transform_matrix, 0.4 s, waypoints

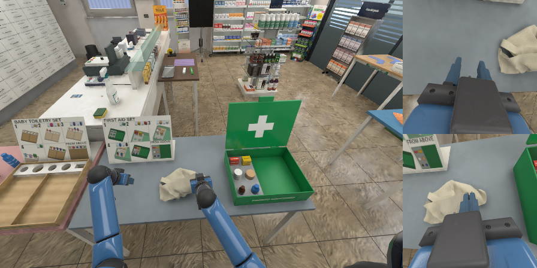R 572 -26 922, 81 10 -58, 13 -99 2, 3. L 575 331 921, 43 -7 -90, -15 -99 0, 40. Base. Camera 113 -7 1649, 73 -6 -68, -8 -100 0
right matrix: 0.577 0.130 0.806 0.572 0.088 -0.991 0.097 -0.026 0.812 0.015 -0.584 0.922; gripper: 0.003
left matrix: 0.891 -0.155 0.427 0.575 -0.137 -0.988 -0.071 0.331 0.432 0.005 -0.902 0.921; gripper: 0.040
base: 0.000 0.000 0.000

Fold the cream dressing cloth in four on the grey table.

right matrix: 0.609 0.085 0.789 0.571 0.056 -0.996 0.064 -0.030 0.791 0.005 -0.612 0.917; gripper: 0.004
left matrix: 0.899 -0.141 0.415 0.575 -0.130 -0.990 -0.056 0.331 0.419 -0.003 -0.908 0.920
